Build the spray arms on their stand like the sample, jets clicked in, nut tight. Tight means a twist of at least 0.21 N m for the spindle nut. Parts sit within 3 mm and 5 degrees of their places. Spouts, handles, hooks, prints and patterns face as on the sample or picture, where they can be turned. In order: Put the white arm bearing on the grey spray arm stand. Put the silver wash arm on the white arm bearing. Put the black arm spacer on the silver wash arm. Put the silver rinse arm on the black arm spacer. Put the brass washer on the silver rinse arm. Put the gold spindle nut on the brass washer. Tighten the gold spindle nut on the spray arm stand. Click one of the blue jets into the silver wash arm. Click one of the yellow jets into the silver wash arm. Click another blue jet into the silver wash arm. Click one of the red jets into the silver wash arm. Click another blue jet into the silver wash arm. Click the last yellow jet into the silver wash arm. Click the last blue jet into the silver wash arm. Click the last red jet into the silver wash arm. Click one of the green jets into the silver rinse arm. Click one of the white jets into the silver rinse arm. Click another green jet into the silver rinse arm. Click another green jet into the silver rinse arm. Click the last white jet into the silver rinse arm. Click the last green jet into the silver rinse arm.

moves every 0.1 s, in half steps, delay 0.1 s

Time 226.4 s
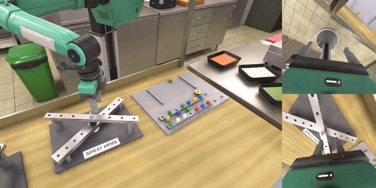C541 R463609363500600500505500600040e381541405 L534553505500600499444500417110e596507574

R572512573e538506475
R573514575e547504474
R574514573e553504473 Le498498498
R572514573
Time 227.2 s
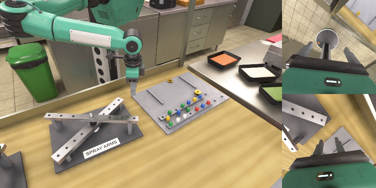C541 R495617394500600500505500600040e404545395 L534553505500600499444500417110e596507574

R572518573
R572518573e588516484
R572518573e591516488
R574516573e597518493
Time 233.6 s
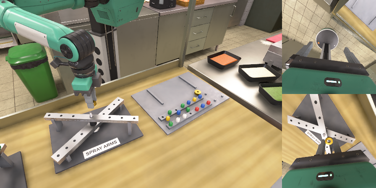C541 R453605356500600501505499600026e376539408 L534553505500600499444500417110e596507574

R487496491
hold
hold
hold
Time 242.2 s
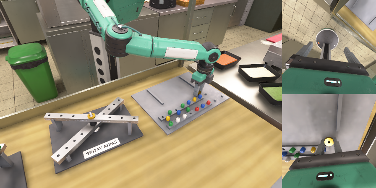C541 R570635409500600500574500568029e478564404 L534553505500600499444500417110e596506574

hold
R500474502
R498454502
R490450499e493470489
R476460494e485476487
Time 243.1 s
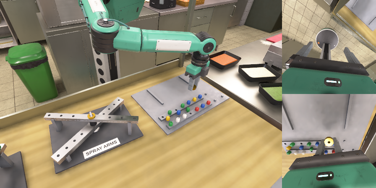C541 R555622403501600500574500567029e462557396 L534553505500600499444500417110e596506574

R403476459
R405476459
R405476461
R405478461
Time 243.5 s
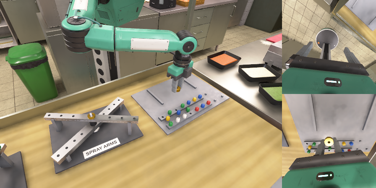C541 R534617393501600500574500567029e441553391 L534553505500600499444500417110e596506574

R405478459
R405478459
R403478461
R403478461
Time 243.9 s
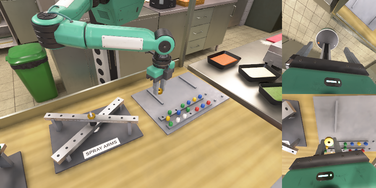C541 R513613384501600500574500568029e420550391 L534553505500600499444500417110e596506574

R405480459
R405480459
R405480459
R405480459
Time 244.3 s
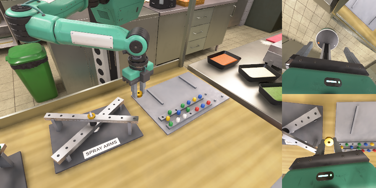C541 R491609374501600500574500568029e401546396 L534553505500600499444500417110e596506574

R405480459
R403480461
R403482461
R405482459
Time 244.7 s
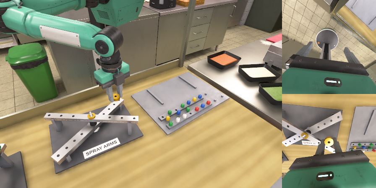C541 R470605365501600500574500567029e385541402 L534553505500600499444500417110e596506574

R413484464
R425488469498500502500
R444494477
R463498487
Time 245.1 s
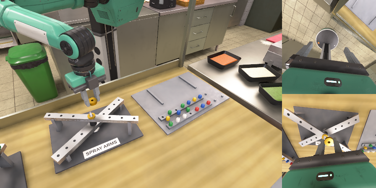C541 R454603357500600499574500568029e376538408 L534553505500600499444500417110e596507574

R482498494
hold
hold
hold
hold
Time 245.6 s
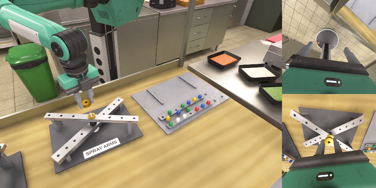C541 R451603356500600499574501568029e375537409 L534553505500600499444500417110e596507574

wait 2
R502496504
hold
R500498504
hold
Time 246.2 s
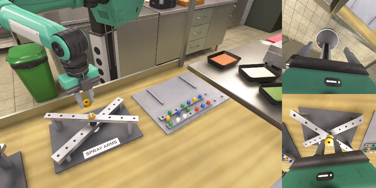C541 R452603356500600499574501568029e375537409 L534553505500600499444500417110e596507574

hold
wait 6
R507510495
R511524489
R511530491
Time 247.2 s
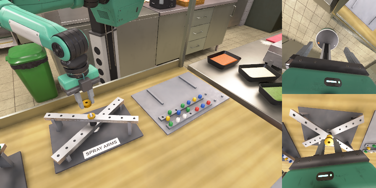C541 R452605355500600500574500568029e377538407 L534553505500600499444500417110e596507574

R506530497
R500526502
R498520504
R500510502
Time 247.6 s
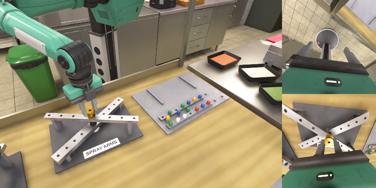C541 R454612354500600499574501568029e379539406 L534553505500600499444500417110e596506574

hold
hold
hold
R500502504500542500500
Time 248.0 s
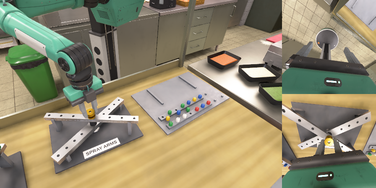C541 R454613354500600499574500568029e379539406 L534553505500600499444500417110e596507574

R500502504500586500500
R500502504500602500500
R500502504500604498500
R500502504500604498500
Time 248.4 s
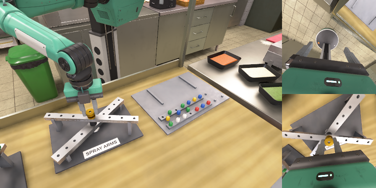C541 R454613354500600499600500503029e379539406 L534553505500600499444500417110e596507574

R500502504500604498500
R500502504500604498500
R500502504500604498500
R500502504500604498500
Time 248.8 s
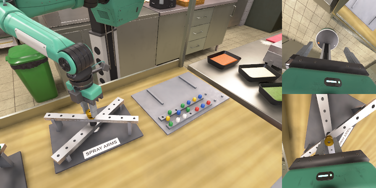C541 R454613354499600499566500425029e379539406 L534553505500600499444500417110e596507574

R500502504500604498500
R500502504500604498500
R500502504500598498500
R500502504500560498500
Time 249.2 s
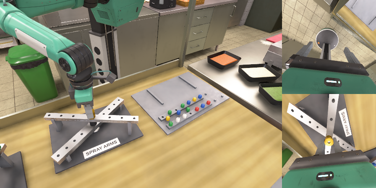C541 R454613354499600500505500400029e379539406 L534553505500600499444500417110e596507574

R500502504500522498500
hold
hold
R500502504500500498512
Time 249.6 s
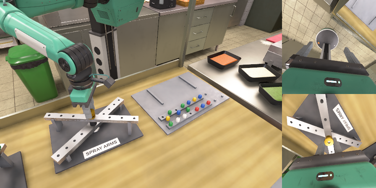C541 R454613354499600500496500400029e379539406 L534553505500600499444500417110e596507574

hold
hold
hold
hold
R500494502
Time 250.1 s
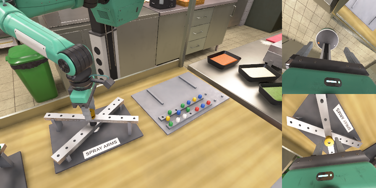C541 R454613354500600500496500400041e379539406 L534553505500600499444500417110e596507574

R500494502500492500500
R500494504500456500500
R500496504498416502500
R500498504498398502500
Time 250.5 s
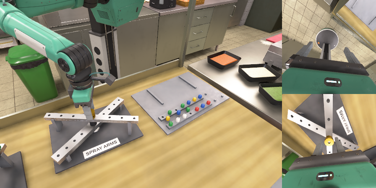C541 R454613354500600500529500404041e379539406 L534553505500600499444500417110e596506574

R500498502500394500500
R500496502500394500500
R500498504498394500500
R500498504498394500500
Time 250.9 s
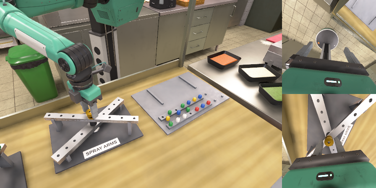C541 R454613354500600500589500455041e379539406 L534553505500600499444500417110e596506574

R500496502500396500500
R500496502500396502500
R500498502498394500500
R498498504498394500500
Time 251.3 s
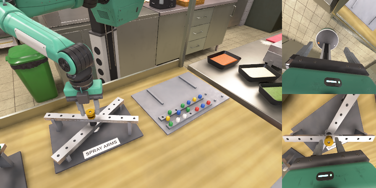C541 R454613354500600500594500533041e379539406 L534553505500600499444500417110e596507574

R498496504500396500500
R500496502500396500500
R500498502498394500500
R500498504498394502500
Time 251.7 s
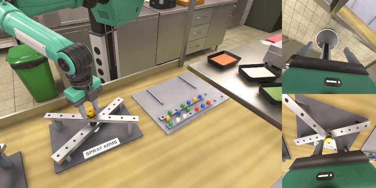C541 R454613354500600499532501595041e379538406 L534553505500600499444500417110e596507574

R500498504500394502500
R500498502500394500500
R500496502500396500500
R500496504500396500500
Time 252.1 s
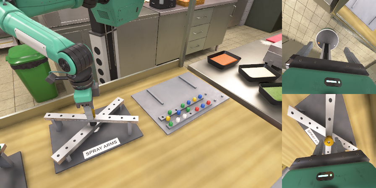C541 R454613354500600500464500593041e379538406 L534553505500600499444500417110e596507574

R500498504500394500500
R498498502498394500500
R498498502498396500500
R500496502500396502500
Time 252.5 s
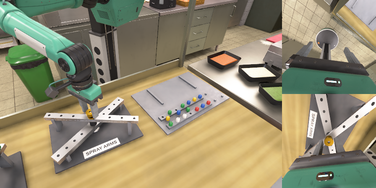C541 R454613354500600499408500538041e379538406 L534553505500600499444500417110e596507574

R500496504500394502500
R500498504500394500500
R500498502500402500500
R500496502498440500500
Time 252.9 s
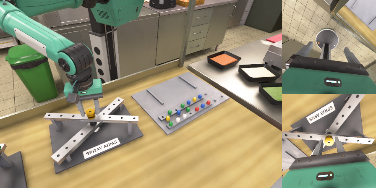C541 R454613354500600500408500462041e379538406 L534553505500600499444500417110e596507574

R500498504498480500500
hold
R498498502500500500460
R500496502
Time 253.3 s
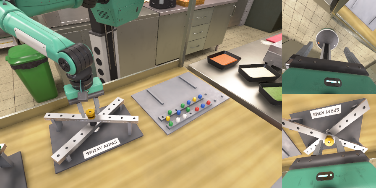C541 R454613354500600499412500453040e379538406 L534553505500600499444500417110e596507574

hold
hold
R500496504500508500500
R500496504500544500500
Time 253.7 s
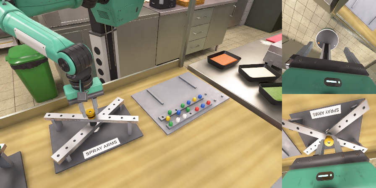C541 R454613354500600499410500455031e379538406 L534553505500600499444500417110e596507574

R500496504500584500500
R500496504500602500500
R500496504500606498500
R500496504500606498500
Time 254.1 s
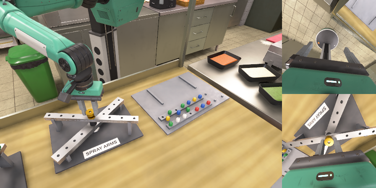C541 R454613354500600499403500525031e379538406 L534553505500600499444500417110e596507574

R500496504502604498500
R500496504500606498500
R500496504500606498500
R500496504500606498500
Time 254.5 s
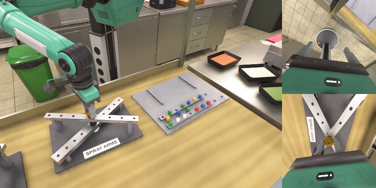C541 R454613354500600500451500587031e379538406 L534553505500600499444500417110e596506574

R500496504500606500500
R500496504500604500500
R500496504500604498500
R500496504500606498500
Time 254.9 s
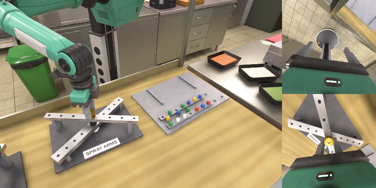C541 R454613354500600499538501593031e379538406 L534553505500600499444500417110e596506574

R500496504500606500500
R500496504502606500500
R499496506500606498500
R499496506500606498500
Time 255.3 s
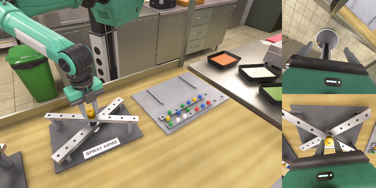C541 R454613354500600499589501546031e379538406 L534553505500600499444500417110e596506574

R499496506502606498500
R499496506502604498500e504508496
R499496506500604498500
R499496506500606498500
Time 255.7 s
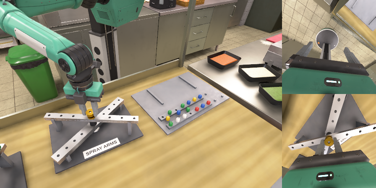C541 R454613354500600499591500458030e379538406 L534553505500600499444500417110e596507575

R500496504500606498500
R500496504500606498500
R500494504500606498500
R500494504500606498500
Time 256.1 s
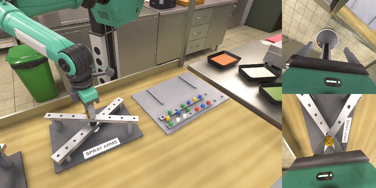C541 R454613354499600499542500409030e379538406 L534553505500600499444500417110e596507575

R500494504500598498500
R500494504500560498500
R500494504500520500500
hold
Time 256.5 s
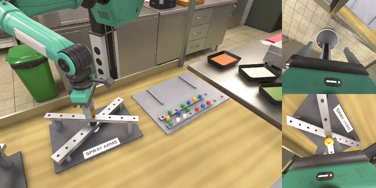C541 R454613354500600499496499400030e379538406 L534553505500600499444500417110e596507575

hold
R500494504500500500510
hold
hold
hold
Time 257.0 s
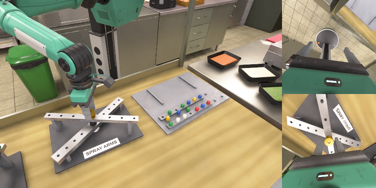C541 R454612354500600499496499400040e379538406 L534553505500600499444500417110e596507575

R500500502
hold
R500500504500494500500
R498498504500456500500
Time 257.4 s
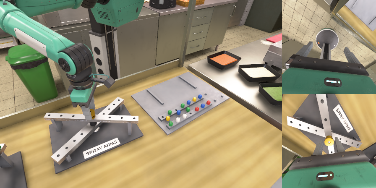C541 R454613354500600500497500400040e379538406 L534553505500600499444500417110e596507574

R498498502500416500500
R500496502498398500500
R500498504498394500500
R498498504500394502500
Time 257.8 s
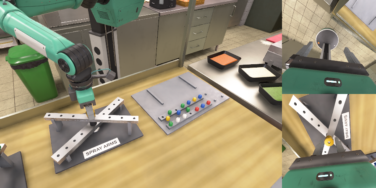C541 R454613354500600499556499417040e379538406 L534553505500600499444500417110e596507574

R500496502500394502500
R500496502498394500500
R500498502498396500500
R500498504500396500500
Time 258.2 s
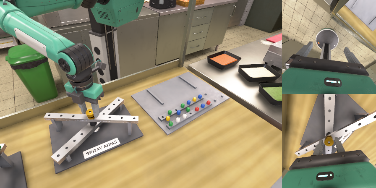C541 R454613354500600499599500483040e379538406 L534553505500600499444500417110e596507574

R500498504500394500500
R500496502498394500500
R498496502498396500500
R498496504500396502500
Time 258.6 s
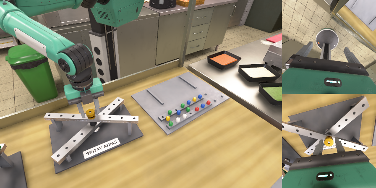C541 R454613354500600499580500559040e379537406 L534553505500600499444500417110e596507574

R500498504500394502500
R500498502500394500500
R500498502500394500500
R500496504498394500500
